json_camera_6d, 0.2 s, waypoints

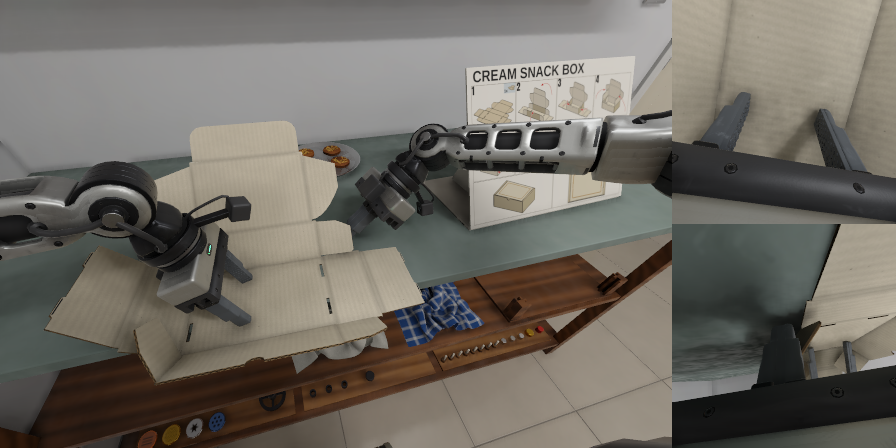R 20 18 486, -67 68 30, 33 63 -70, 0. L -145 111 397, 34 65 68, 21 65 -73, 65. Base. Camera 364, 0 -75 -67
{"right": {"position": [0.020, 0.018, 0.486], "rotation": [0.667, 0.371, 0.647, 0.333, 0.629, -0.703], "gripper": 0.000}, "left": {"position": [-0.145, 0.111, 0.397], "rotation": [0.917, -0.390, -0.085, 0.211, 0.653, -0.727], "gripper": 0.065}, "base": [0.000, 0.000, 0.000]}

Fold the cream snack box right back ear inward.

{"right": {"position": [0.015, 0.020, 0.453], "rotation": [0.689, 0.421, 0.590, 0.227, 0.648, -0.727], "gripper": 0.000}, "left": {"position": [-0.145, 0.119, 0.405], "rotation": [0.917, -0.389, -0.083, 0.213, 0.656, -0.724], "gripper": 0.065}, "base": [0.000, 0.000, 0.000]}
